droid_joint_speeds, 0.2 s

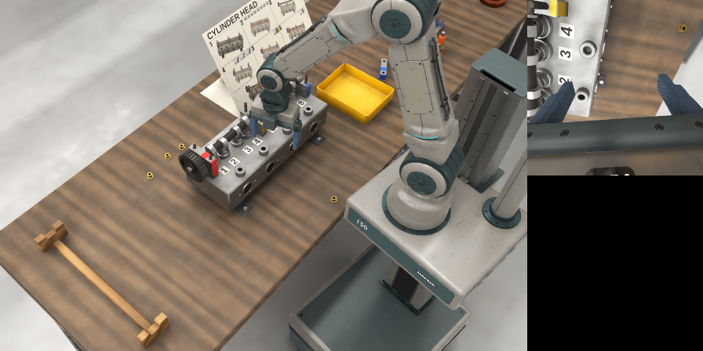R joints 74 16 5 125 -2 39 87, 193 -364 226, -1 1 -100, -43 90 1, 102. Torso joints 594. Base. Camera 847 323 1312, -40 -45 -80, -75 67 0

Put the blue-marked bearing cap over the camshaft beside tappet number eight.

[0.00, -0.01, 0.00, 0.01, 0.00, -0.01, -0.01, 0.07, 0.000, -0.205, 0.000, -0.01]
